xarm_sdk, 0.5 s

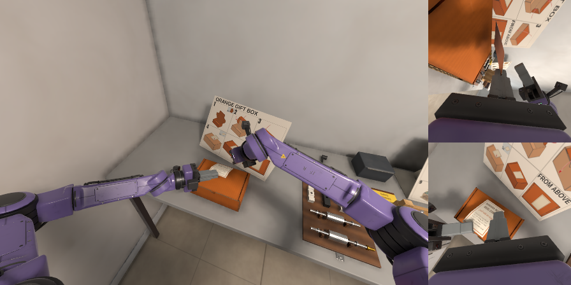R 592 39 203, 47 32 -82, 56 -83 0, 0. L 536 114 152, 53 -83 -18, 25 -5 97, 0. Base. Camera 132 18 683, 73 17 -66, 23 -97 0
right.set_servo_cartesian([591.9, 39.1, 202.8, -179.8, -34.9, 33.9])
right.set_gripper_position(0)
left.set_servo_cartesian([535.9, 114.3, 151.8, 100.4, 10.6, 34.5])
left.set_gripper_position(2)
base.move(0.0, 0.0, 0.0)

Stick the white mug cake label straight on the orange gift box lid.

right.set_servo_cartesian([592.6, 40.8, 200.7, -179.9, -34.9, 33.9])
right.set_gripper_position(4)
left.set_servo_cartesian([535.1, 113.8, 147.4, 100.6, 10.6, 33.8])
left.set_gripper_position(0)
base.move(0.1, 0.0, 0.0)
